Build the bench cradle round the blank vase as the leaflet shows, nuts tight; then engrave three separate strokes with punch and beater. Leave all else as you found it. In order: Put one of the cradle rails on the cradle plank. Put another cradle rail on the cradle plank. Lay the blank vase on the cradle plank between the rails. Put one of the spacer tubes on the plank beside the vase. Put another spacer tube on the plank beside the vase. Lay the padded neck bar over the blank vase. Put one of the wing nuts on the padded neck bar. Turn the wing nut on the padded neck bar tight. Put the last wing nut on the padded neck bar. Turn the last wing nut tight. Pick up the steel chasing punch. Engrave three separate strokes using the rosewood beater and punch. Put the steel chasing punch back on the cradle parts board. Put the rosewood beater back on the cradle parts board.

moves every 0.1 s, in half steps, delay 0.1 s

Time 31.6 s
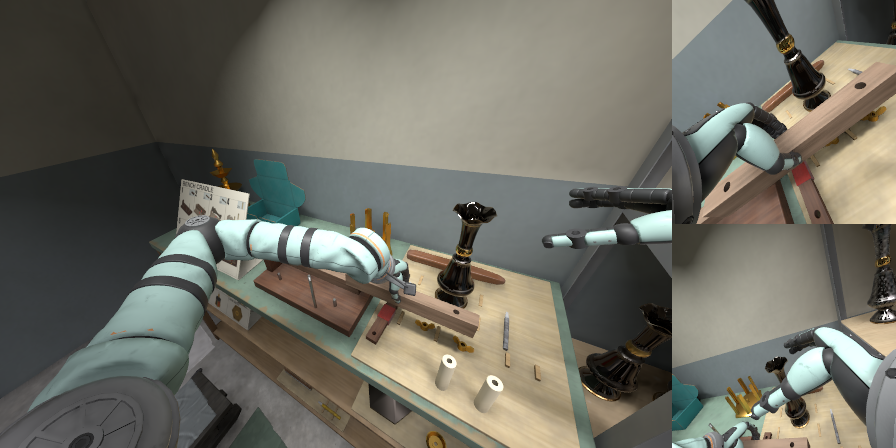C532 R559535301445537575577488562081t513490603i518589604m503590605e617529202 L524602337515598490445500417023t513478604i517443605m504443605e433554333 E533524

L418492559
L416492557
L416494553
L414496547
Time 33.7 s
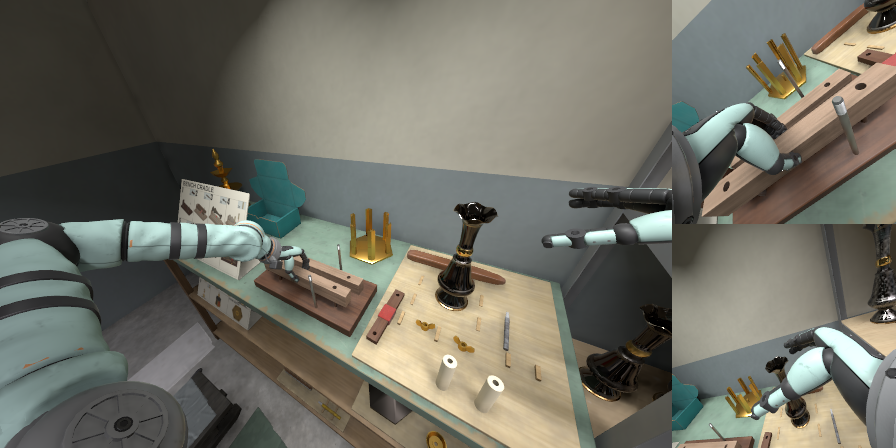C532 R560535301445537575577488562081t513490603i518589604m503590605e618529202 L465611365514599490445500416023t512478604i517443605m504443605e393536308 E533524

hold
L498502498496502496500
L494508500494502492500
L496506500
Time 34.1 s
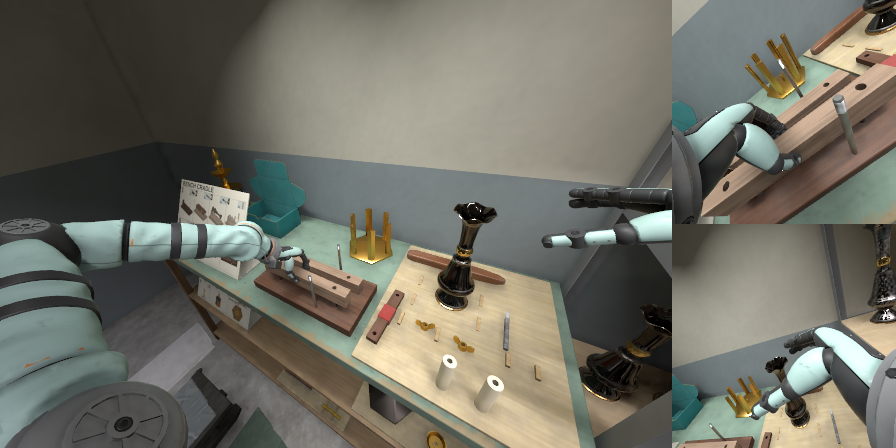C532 R560535301445537575577488562081t513490603i518589604m503590605e618529202 L464612365516598488444499417023t512478604i517443605m504443605e393537308 E533524

L498502498
L500502496
L500502496
L500502496
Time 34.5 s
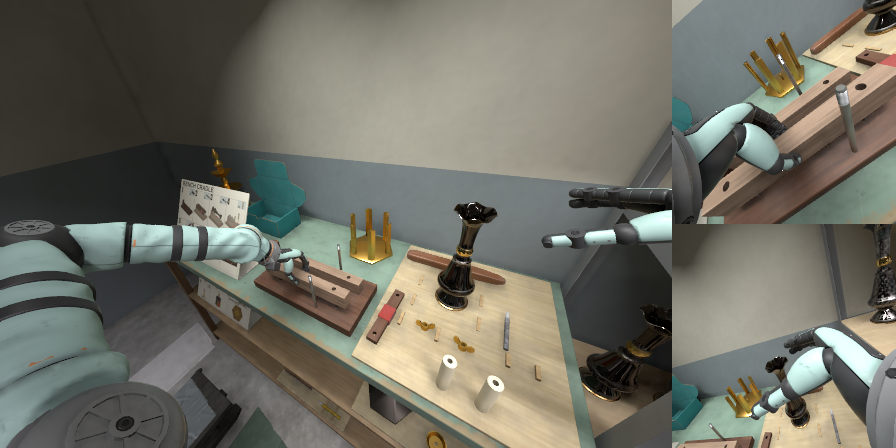C532 R560535301445537575577488562081t513490603i518589604m503590605e618529202 L464613365518598487444499417023t512478604i517443605m504443605e393537308 E533524

L500502496
hold
hold
hold
L502512498
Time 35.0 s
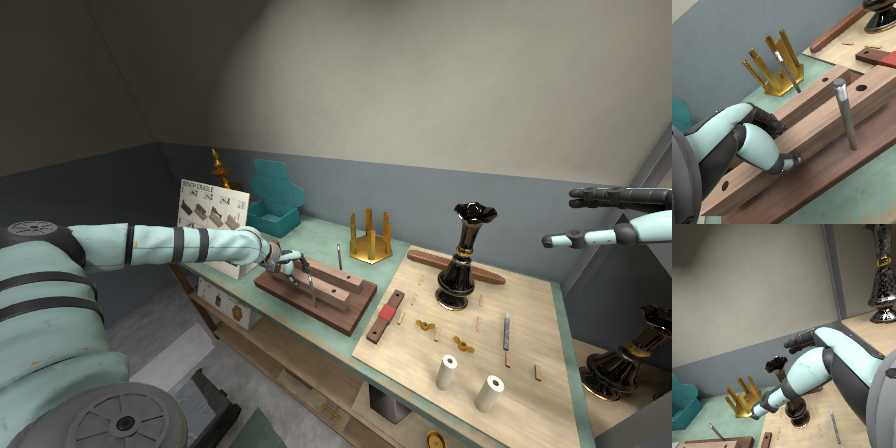C532 R560535301445537575577488562081t513490603i518589604m503590605e618529202 L464615365518598487444499417023t512478604i517443605m504443605e393538308 E533524

L502526498
L500524496
L500514496
hold
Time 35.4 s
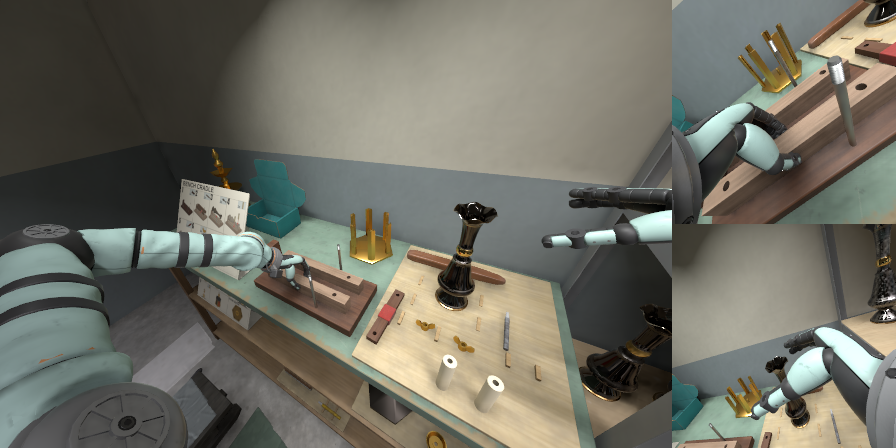C532 R560535301445537575577488562081t513490603i518589604m503590605e618529202 L464619365518598487444499417023t512478604i517443605m503443605e394540310 E533524

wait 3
L500498498t500485496i501509497m500505498
Lt500499500i500500501m500501500
Lt500501500i500499500m500499500
Lt500501500i499499500m500498500
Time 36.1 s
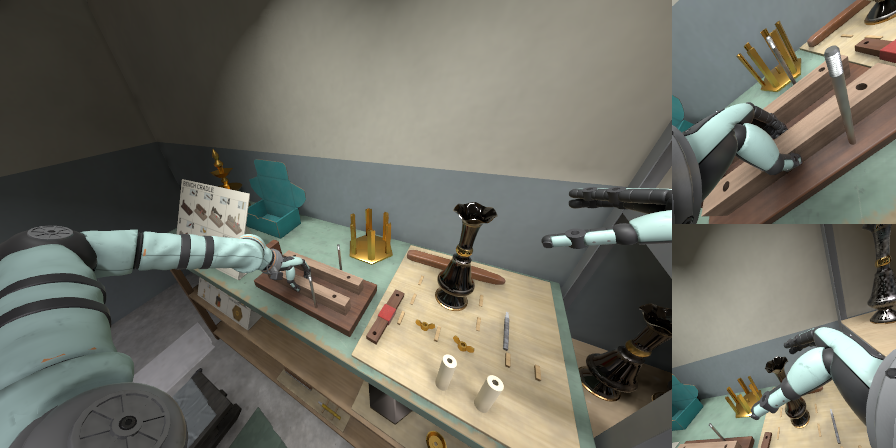C532 R560535301445537575577488562081t513490603i518589604m503590605e618529203 L464620365518598488444499417025t512480604i517442605m503442605e394541310 E533524

Lt500502500i499498500m500498500
Lt500502500i500497500m500497500
Lt500509500i500491500m500492500
Li501492500
Lt501506500i501495500
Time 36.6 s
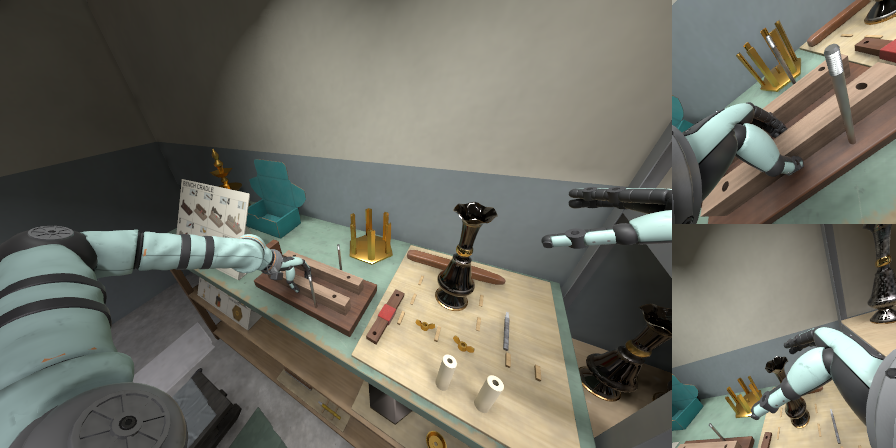C532 R560535301445537575577488562081t513490603i518589604m503590605e618529202 L464620365518598487444499417037t512486604i517436605m503436605e394541310 E533524

hold
hold
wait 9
L502478496506502500500
L506444494518504499500
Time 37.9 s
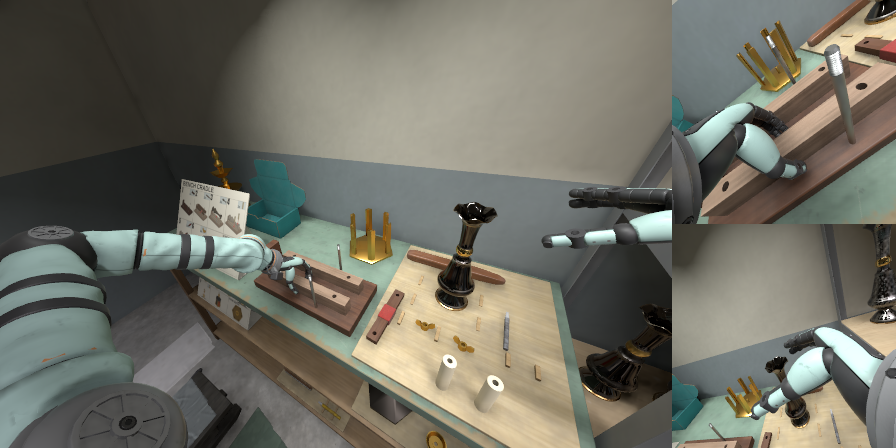C532 R560535301445537575577488562081t513490603i518589604m503590605e618529202 L464620365518598487444499417044t513489604i517433605m503433605e394541310 E533524

L499442480524504501500
L484478453524500503500
L476506435522498503500
L473518431520498501500
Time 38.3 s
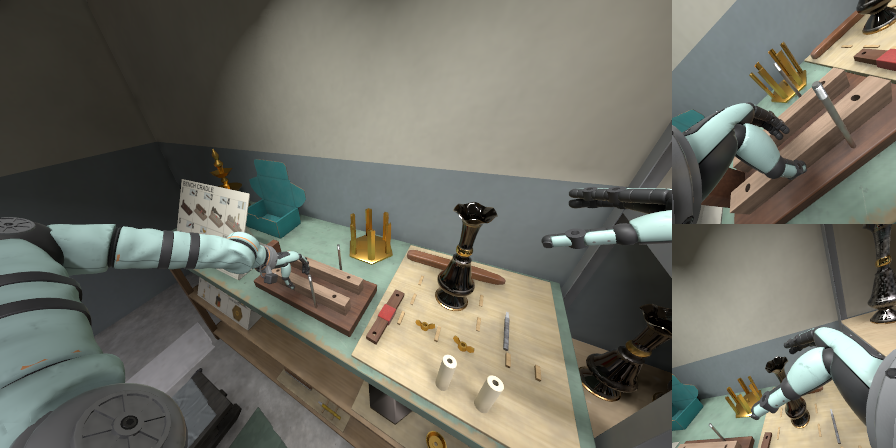C532 R560535301445537575577488562081t513490603i518589604m503590605e618529202 L463612361516599503443511419044t513489604i517433605m503433605e391533304 E533524

L473524431524502501500
L473530429528508501500
L471532425532510501500
L469538417540514503500
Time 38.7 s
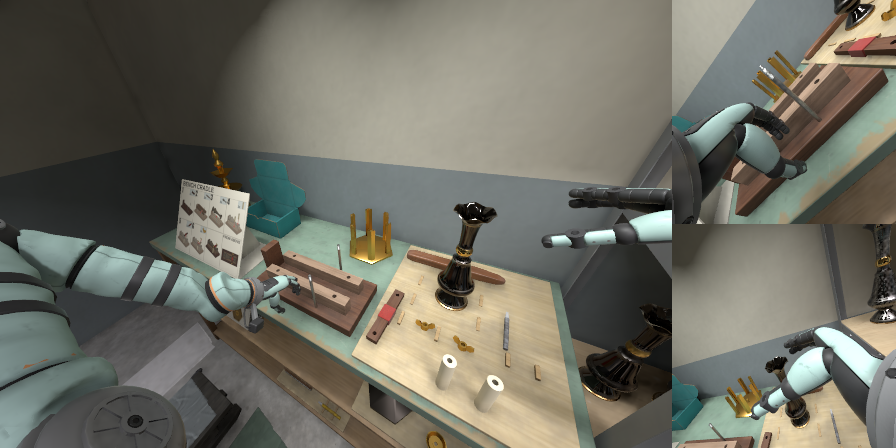C532 R560535302445537575577488562081t513490603i518589604m503590605e618529203 L457618347514597521441525423044t513490604i517433605m503433605e389529299 E533524

L469544413550520502500
L469548419552522502500
L469550427552522504500
L472554433554522506500e497612520
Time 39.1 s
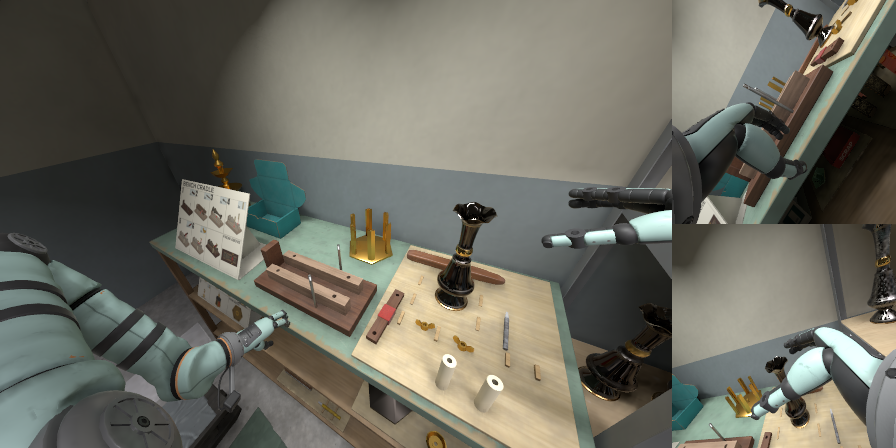C532 R560535302445537575577488562081t513490603i518589604m503590605e618529203 L450627330518584551432548445044t513490604i517433605m503433605e387539303 E533524

L474562437554522506500
L474574437552520504500
L474574441544516504500
L485544463524510503500
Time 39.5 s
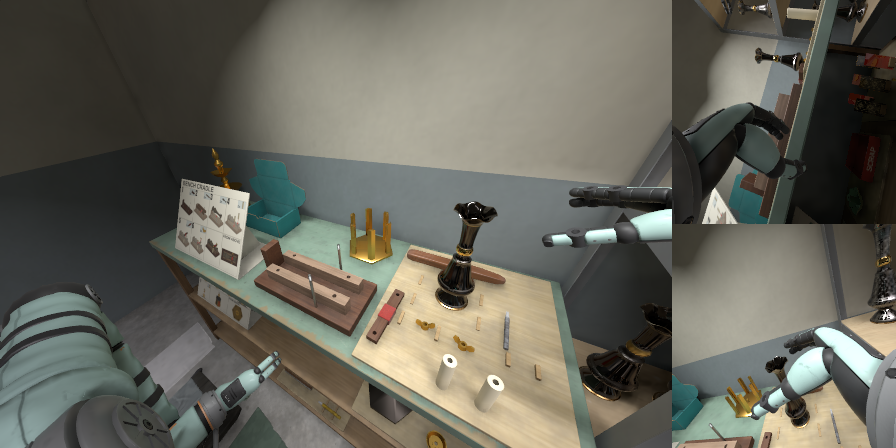C532 R560535301445537575577488562081t513490603i518589604m503590605e618529202 L445640316526558577424561480044t513490604i517433605m503433605e387565304 E533524

L496512488
L500500498
L500498500500498502500
hold
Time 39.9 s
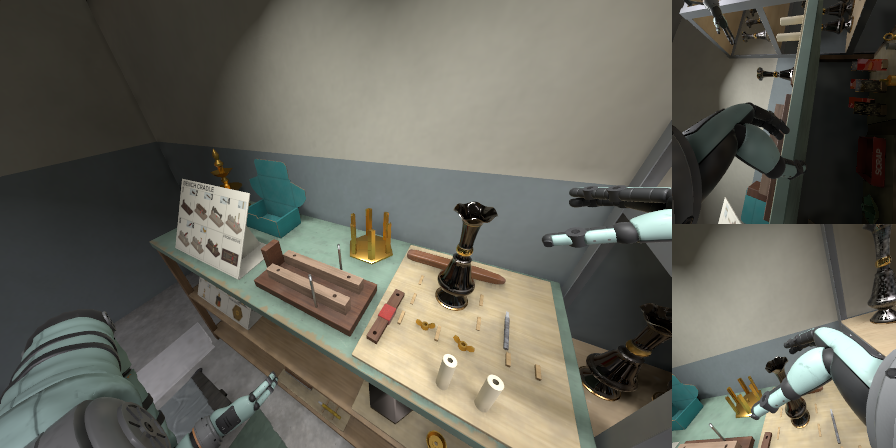C532 R560535302445537575577488562081t513490603i518589604m503590605e618529203 L443646312529550582422562490044t513490604i517433605m503433605e387574301 E533524

L500496498 B500501500
B501506500
B503516500
R496498502 B504526500
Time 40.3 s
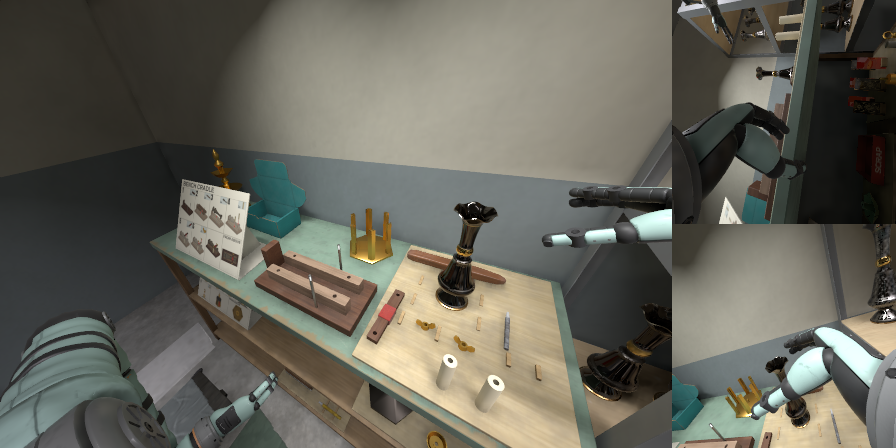C532 R560535302445537575577488562081t513490603i518589604m503590605e617529203 L443646312528550582422561489044t513490604i517433605m503433605e386574302 E533524

B506536500
B507545501
B508552501
B509557500
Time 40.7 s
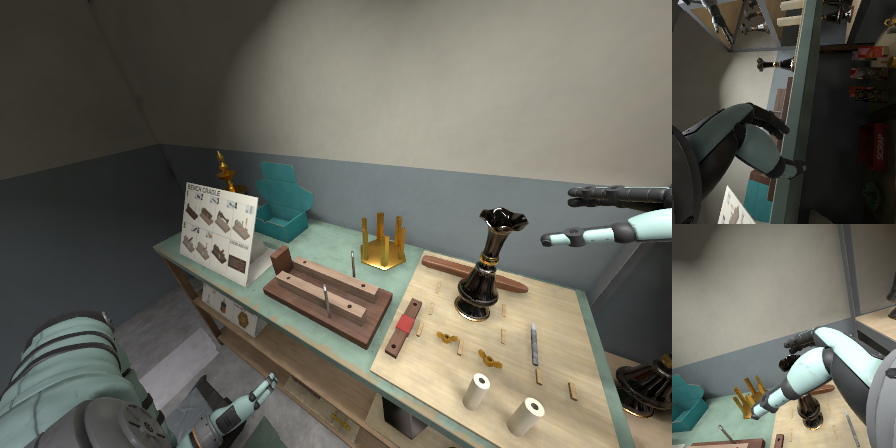C532 R559535302445537575577488562081t513490603i518589604m503590605e617529204 L442646312528550582422561489044t513490604i517433605m503433605e386574302 E533524

B510562500
B511564501
B511565501
B510564501
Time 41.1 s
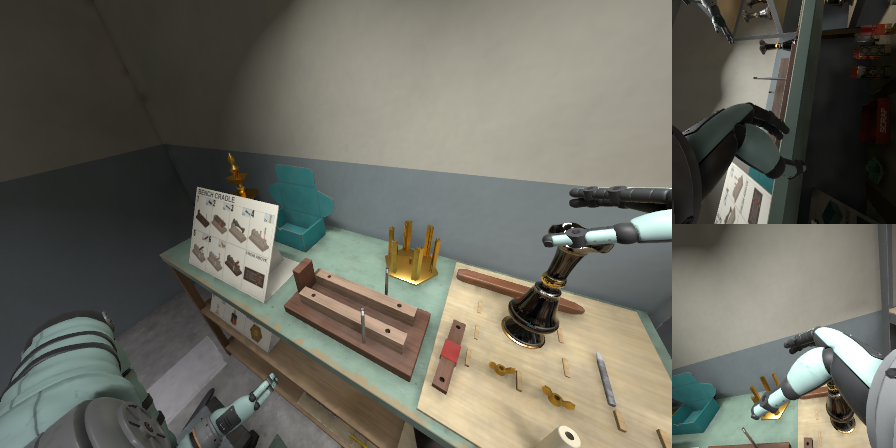C532 R560535302445537575577488562081t513490603i518589604m503590605e618529203 L443646312528550582422561489044t513490604i517433605m503433605e387574302 E533524

B509561500
R500496494500500500500 B509556500
R504496492 B508550501
B507541501
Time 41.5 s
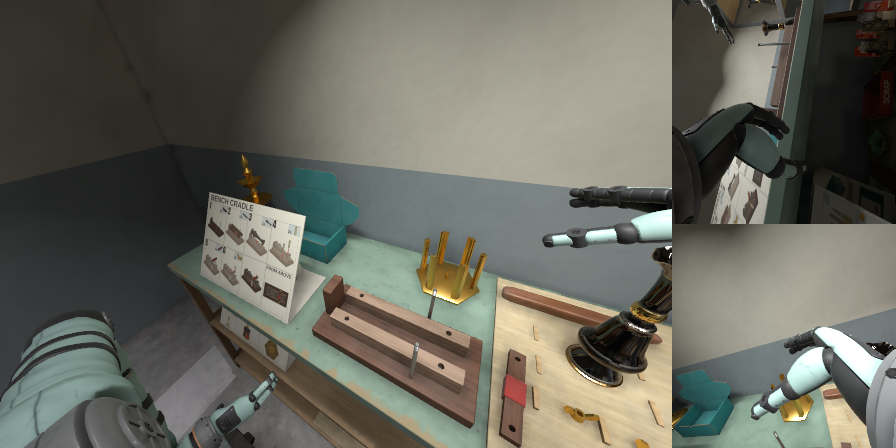C532 R560535301445537575577488562081t513490603i518589604m503590605e619529202 L443646311528550582422561489044t513490604i517433605m503433605e388574301 E533524

B505533500
B504523500
B502513500
hold
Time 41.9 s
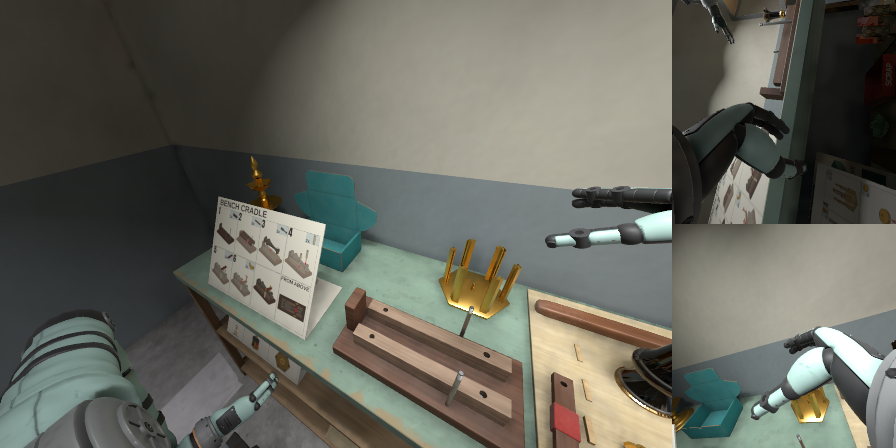C532 R560535301445537575577488562081t513490603i518589604m503590605e619529201 L444646311528550582422561489044t513490604i517433605m503433605e388574300 E533524

hold
hold
hold
hold
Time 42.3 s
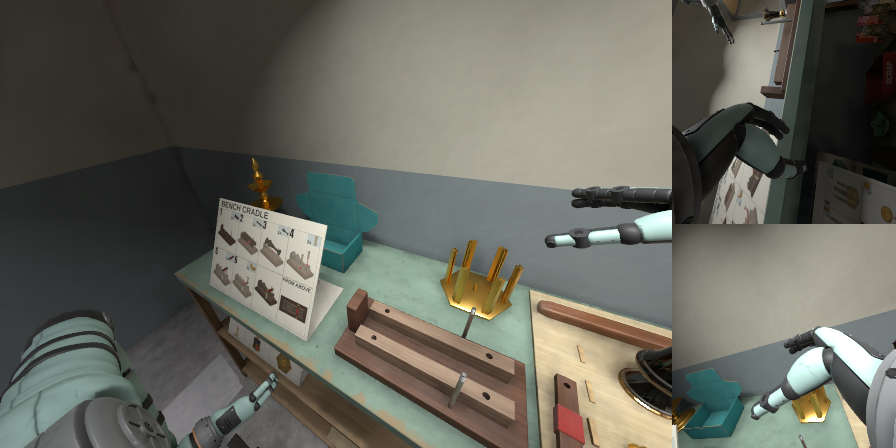C532 R560535301445537575577488562081t513490603i518589604m503590605e617529203 L443646312528550582422561489044t513490604i517433605m503433605e387574302 E533524

hold
hold
hold
E499500
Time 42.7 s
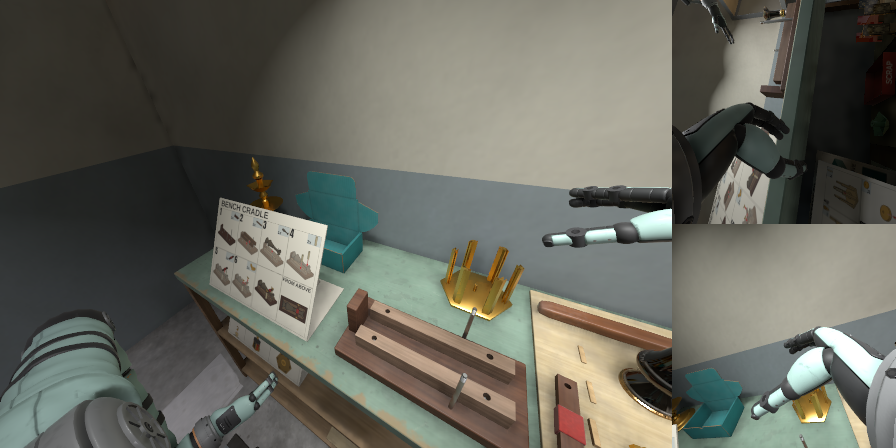C532 R560535301445537575577488562081t513490603i518589604m503590605e618529202 L443646312528550582422561489044t513490604i517433605m503433605e387574301 E533524

E486505
E460513
E426524
E395534
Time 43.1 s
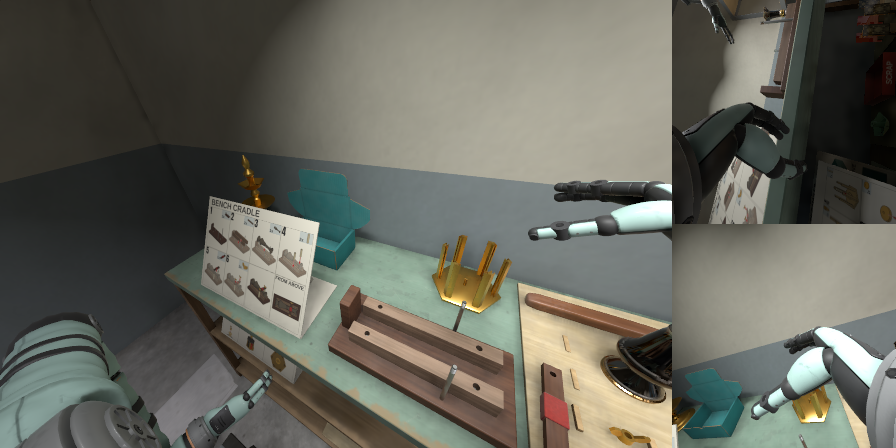C533 R555535305441537571573488567081t513490603i518589604m503590605e619529210 L438645308523550583422561485044t513490604i517433605m503433605e383573295 E530526

E372542
E360546
E362545
E376540
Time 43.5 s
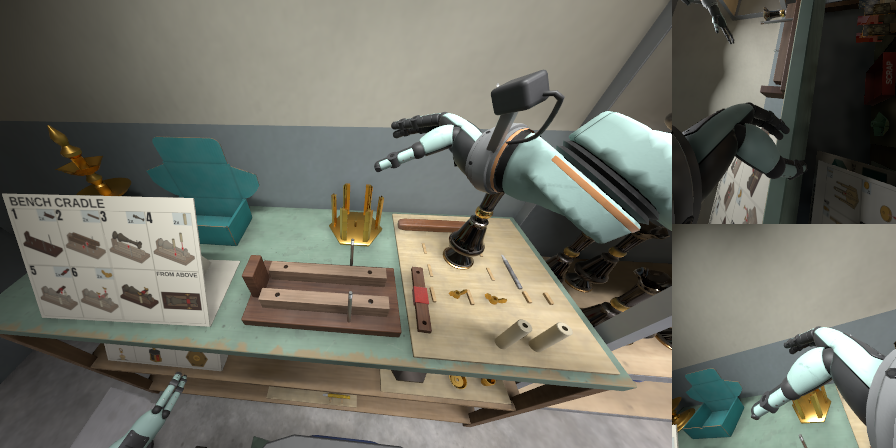C544 R510531326414537534532488594081t513490603i518589604m503590605e612525273 L406642272480550584440561449044t513490604i517433605m503433605e364570233 E500535

E402532
E437521
hold
hold
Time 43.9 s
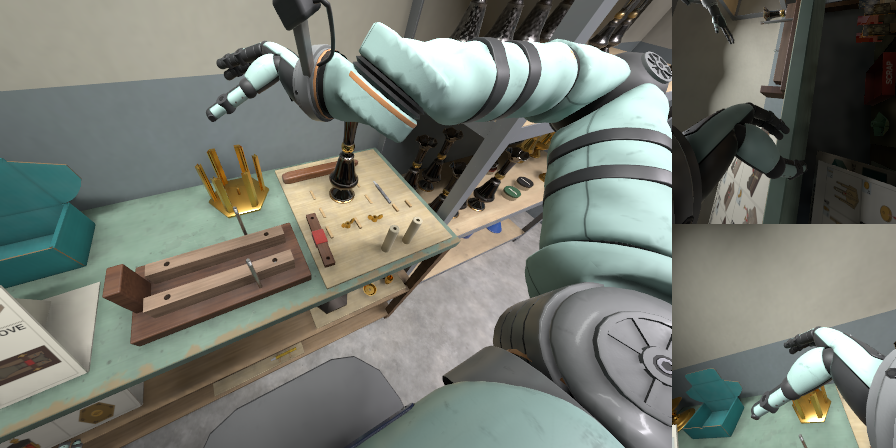C552 R464528323408537492486488598081t513490603i518589604m503590605e579522322 L395639228444550566469561427044t513490604i517433605m503433605e375567175 E473544

hold
hold
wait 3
R502498498
R502502496496498500500
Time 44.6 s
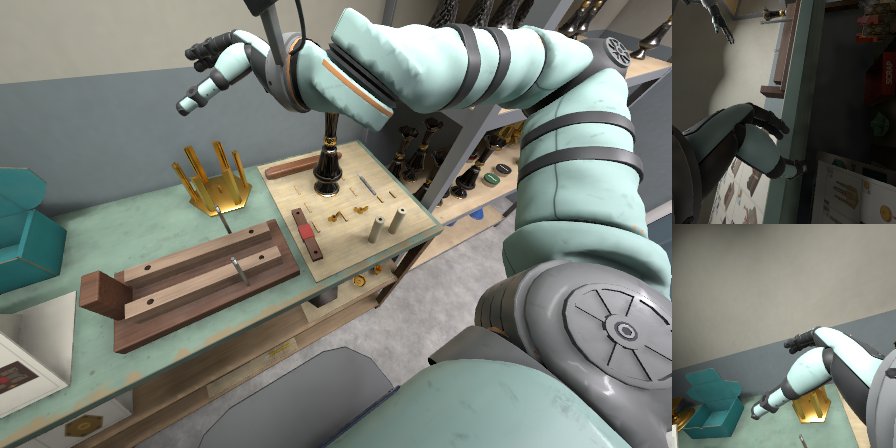C553 R460528322408537488482488598081t513490603i518589604m503590605e575522326 L395639224441550564472561426044t513490604i517433605m503433605e378567170 E471545

R504508492488496501500
R503512488482494499500
R503516484476490499500e506520504
R505518480468488502500e508528504
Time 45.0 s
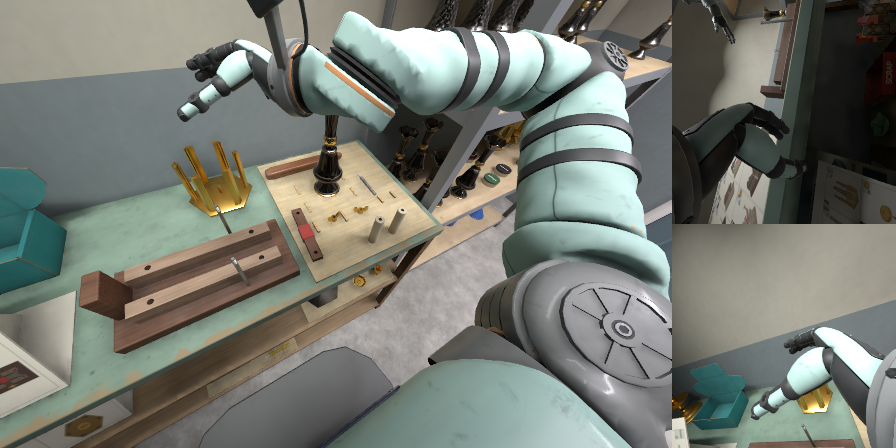C553 R460530320409536482479497598081t513490603i518589604m503590605e575523326 L395639224441550564472561426044t513490604i517433605m503433605e378567170 E471545

R507518476460486502500e512524503
R508516470454484504500e516526499
R510510465448484507500e514532499
R512502463442482511500e518540499
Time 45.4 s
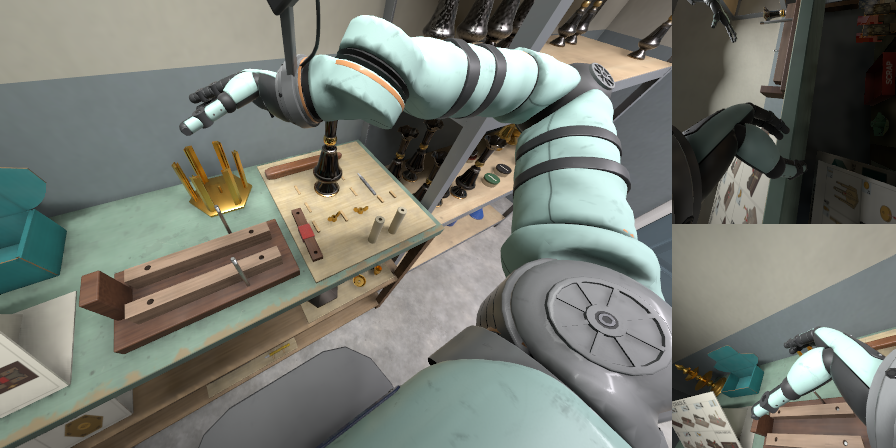C553 R461534314411527463469525592081t513490603i518589604m503590605e578529326 L395639224441550564472561426044t513490604i517433605m503433605e378567170 E471545

R516492463437482515500e520538495
R520480467431482519500e524542493
R525464475425484524500
R529450487421488528500
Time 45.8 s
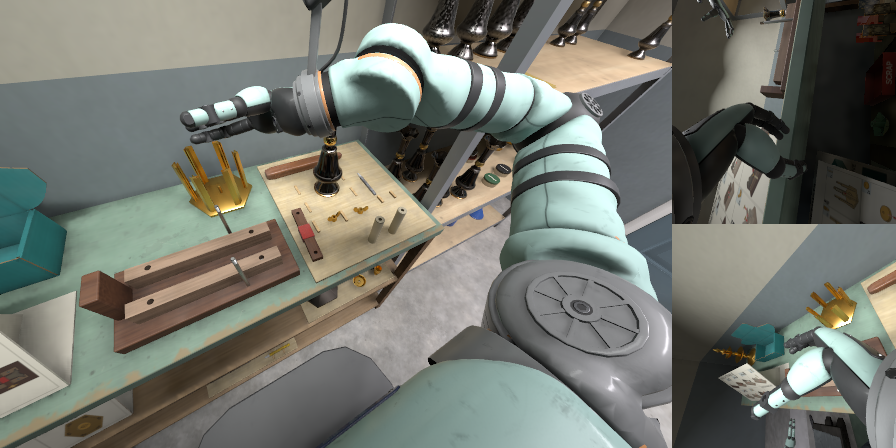C553 R465532306416496446455560566081t513490603i518589604m503590605e583537325 L395639224441550564472561426044t513490604i517433605m503433605e378567170 E471545

R536440502418492532500e531540482
R543436522416498536500e535540478
R550434544412504538500e535544476
R557438565410508541500e531544474
